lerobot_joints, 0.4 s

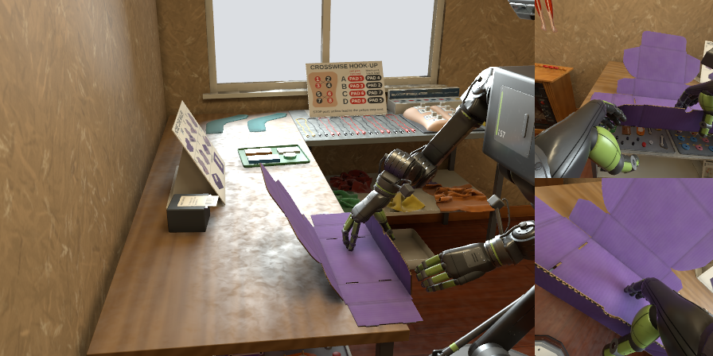R joints 31 15 -51 109 13 -100 53, 423 -41 788, -18 -1 -98, 98 0 -18, 96, tips 18 -9 122, 21 104 125, 4 107 125, -13 107 122, -28 104 102. L joints 8 71 -62 137 -26 -43 136, 332 160 813, 27 -65 -71, -95 -31 -7, 62, tips 14 -8 124, 21 -86 126, 4 -86 125, -13 -86 122, -27 -89 109. Torso joints 393. Base. Camera 802 1171 1447, -8 -93 -36, -100 9 -2
{"right_j1.pos": 31.0, "right_j2.pos": 15.0, "right_j3.pos": -50.7, "right_j4.pos": 108.9, "right_j5.pos": 12.7, "right_j6.pos": -100.1, "right_j7.pos": 53.1, "right_grip.pos": 100, "right_thumb_x.pos": 17.9, "right_thumb_y.pos": -8.9, "right_thumb_z.pos": 122.2, "right_index_x.pos": 20.9, "right_index_y.pos": 104.3, "right_index_z.pos": 124.7, "right_middle_x.pos": 3.7, "right_middle_y.pos": 106.6, "right_middle_z.pos": 125.3, "right_ring_x.pos": -12.7, "right_ring_y.pos": 106.8, "right_ring_z.pos": 121.6, "right_little_x.pos": -27.8, "right_little_y.pos": 104.3, "right_little_z.pos": 102.1, "left_j1.pos": 7.6, "left_j2.pos": 71.3, "left_j3.pos": -62.1, "left_j4.pos": 137.1, "left_j5.pos": -25.6, "left_j6.pos": -43.1, "left_j7.pos": 136.3, "left_grip.pos": 65, "left_thumb_x.pos": 14.4, "left_thumb_y.pos": -8.3, "left_thumb_z.pos": 124.3, "left_index_x.pos": 20.6, "left_index_y.pos": -85.7, "left_index_z.pos": 125.6, "left_middle_x.pos": 3.9, "left_middle_y.pos": -85.9, "left_middle_z.pos": 125.3, "left_ring_x.pos": -13.0, "left_ring_y.pos": -86.3, "left_ring_z.pos": 121.9, "left_little_x.pos": -27.1, "left_little_y.pos": -88.5, "left_little_z.pos": 109.1, "t1.pos": 392.6, "forward.pos": 0.0, "left.pos": 0.0, "turn_left.pos": 0.0}

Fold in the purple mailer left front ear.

{"right_j1.pos": 30.7, "right_j2.pos": 14.7, "right_j3.pos": -50.2, "right_j4.pos": 106.7, "right_j5.pos": 15.1, "right_j6.pos": -100.1, "right_j7.pos": 52.2, "right_grip.pos": 100, "right_thumb_x.pos": 18.8, "right_thumb_y.pos": -8.8, "right_thumb_z.pos": 123.2, "right_index_x.pos": 20.9, "right_index_y.pos": 106.0, "right_index_z.pos": 124.8, "right_middle_x.pos": 5.7, "right_middle_y.pos": 101.6, "right_middle_z.pos": 127.3, "right_ring_x.pos": -12.6, "right_ring_y.pos": 106.4, "right_ring_z.pos": 121.2, "right_little_x.pos": -27.8, "right_little_y.pos": 104.6, "right_little_z.pos": 102.6, "left_j1.pos": 13.7, "left_j2.pos": 71.7, "left_j3.pos": -61.6, "left_j4.pos": 130.3, "left_j5.pos": -19.3, "left_j6.pos": -31.2, "left_j7.pos": 131.4, "left_grip.pos": 65, "left_thumb_x.pos": 14.4, "left_thumb_y.pos": -8.0, "left_thumb_z.pos": 124.4, "left_index_x.pos": 20.7, "left_index_y.pos": -85.5, "left_index_z.pos": 125.6, "left_middle_x.pos": 3.9, "left_middle_y.pos": -85.8, "left_middle_z.pos": 125.3, "left_ring_x.pos": -13.0, "left_ring_y.pos": -86.5, "left_ring_z.pos": 122.0, "left_little_x.pos": -27.1, "left_little_y.pos": -88.5, "left_little_z.pos": 109.1, "t1.pos": 392.3, "forward.pos": 0.2, "left.pos": 0.1, "turn_left.pos": 0.0}
